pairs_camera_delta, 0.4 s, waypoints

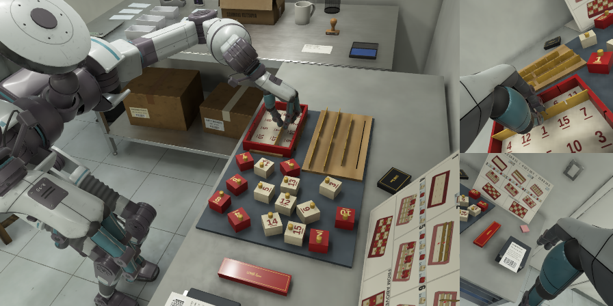R -212 157 590, 9 75 65, 93 18 -33, 119, tips 21 -14 152, 30 130 154, 6 130 155. L 172 -100 1191, 18 78 59, -93 -6 35, 0, tips 22 -49 153, 33 -66 155, 9 -68 154. Base. Camera 765, -9 -76 -65

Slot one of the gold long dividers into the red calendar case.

R: thumb thumb_x=+0 thumb_y=+0 thumb_z=+0 | L: position x=+0 y=+3 z=+3 thumb thumb_x=+1 thumb_y=-7 thumb_z=-2 index index_x=-1 index_y=+4 index_z=-1 middle middle_x=-1 middle_y=+3 middle_z=-1 | base forward=+0 left=+0 turn_left=+0.0
